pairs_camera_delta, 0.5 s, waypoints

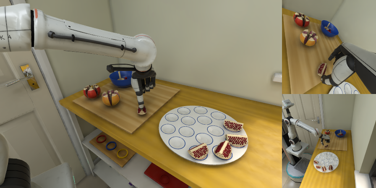R -2 26 703, 8 87 48, -4 -48 88, 48, tips 21 19 177, 21 114 178, 9 62 105, -14 57 93, -31 55 85. Base. Camera 452, -9 -87 -48

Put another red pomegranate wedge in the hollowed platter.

position x=+3 y=+35 z=+19 rotation rx=+0.0 ry=+1.0 rz=+0.6 grip=+1 thumb thumb_x=+0 thumb_y=+1 thumb_z=+0 index index_x=+0 index_y=-1 index_z=+0 middle middle_x=+0 middle_y=+0 middle_z=-1 ring ring_x=+0 ring_y=+0 ring_z=-1 little little_x=+0 little_y=+0 little_z=+0 | base forward=+0 left=+0 turn_left=+0.0
